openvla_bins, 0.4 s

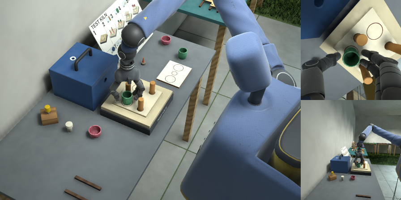R -106 -19 1725, -5 68 73, 96 -17 22, 57, tips 0 -41 177, 15 40 178, -15 39 178. Base. Camera 2164, 5 -68 -73

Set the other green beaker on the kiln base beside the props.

128 122 122 128 128 128 101 128 128 128 128 128 128 128 128 128 128 128 128
